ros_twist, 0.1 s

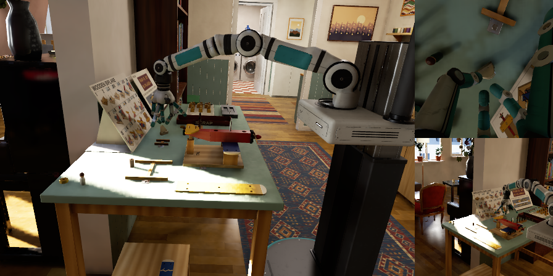R 738 -273 67, 0 0 -100, 81 -59 0, 20, tips 0 -18 147, 111 -36 131, 11 15 147, -10 14 146, -113 -37 129. Base. Camera 567 1034 455, -3 -94 -34, -100 2 4

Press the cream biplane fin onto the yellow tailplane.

twist: {linear: {x: 0.001, y: 0.004, z: -0.114}, angular: {x: 0.00, y: 0.01, z: -0.04}}
gripper: {position: 0.020}
thumb: {thumb_x: 0.000, thumb_y: 0.000, thumb_z: 0.000}
index: {index_x: 0.000, index_y: 0.000, index_z: 0.000}
middle: {middle_x: 0.000, middle_y: 0.000, middle_z: 0.000}
ring: {ring_x: 0.000, ring_y: 0.000, ring_z: 0.000}
little: {little_x: 0.000, little_y: 0.000, little_z: 0.000}
cmd_vel: {linear: {x: 0.000, y: 0.000}, angular: {z: 0.00}}
